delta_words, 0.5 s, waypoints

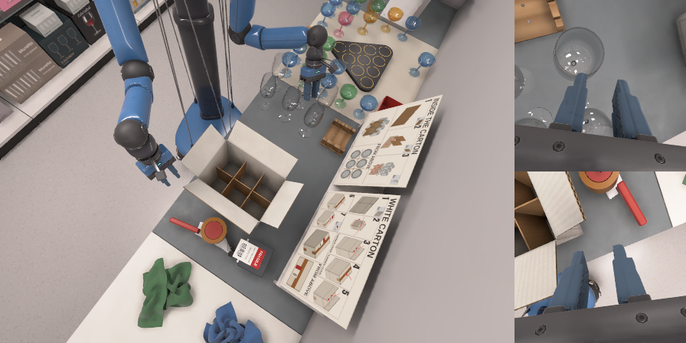R -227 788 238, 22 95 -22, -71 0 -71, 30. L 289 849 627, 11 86 -49, -86 -16 -48, 30. Base. Camera 1105, 7 94 32, 100 -7 0

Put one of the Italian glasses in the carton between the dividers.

R right 0 tipaway 0 L right 15 down 18 near 38 tipaway 1 B500500500
